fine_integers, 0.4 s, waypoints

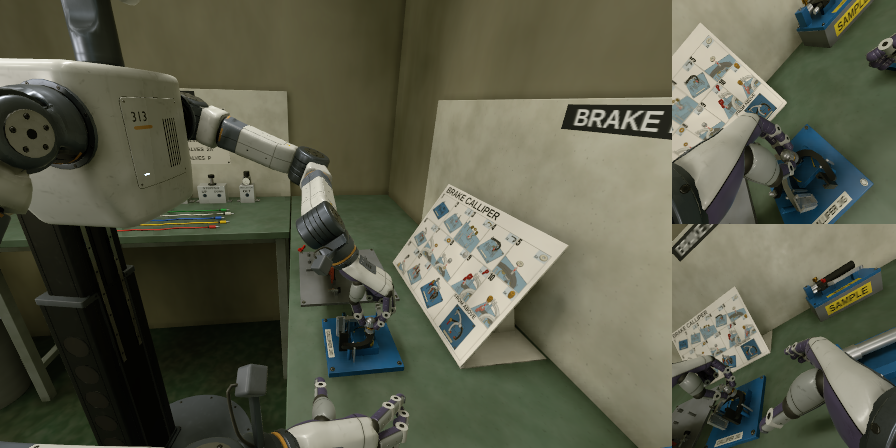R 538 -264 84, 18 91 -36, 98 -20 0, 96, tips 15 -12 123, 21 106 124, 4 106 125, -13 107 122, -28 104 102. L 562 -82 68, 0 1 -100, -100 5 0, 13, tips 16 -32 124, 24 -60 125, 6 -60 126, -10 -40 61, -21 -40 56. Base. Camera 520 -575 474, -6 93 -37, 100 8 2
53783,-26412,8411,-16479,-13533,-11273,9600,1495,-1205,12306,2110,10567,12423,396,10635,12532,-1254,10671,12162,-2814,10438,10222,56161,-8195,6811,-21668,22680,35,1289,1590,-3243,12408,2368,-6019,12548,627,-6045,12559,-953,-4009,6138,-2074,-3973,5575,0,0,0

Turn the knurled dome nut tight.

53785,-26422,8398,-16481,-13534,-11270,9600,1492,-1200,12307,2113,10562,12425,393,10631,12533,-1256,10666,12164,-2815,10434,10224,56089,-8056,6791,-11140,29350,26,0,1587,-4315,12118,2270,-5412,12345,625,-5537,12322,-946,-4112,5677,-2074,-4024,5241,-6,0,-1
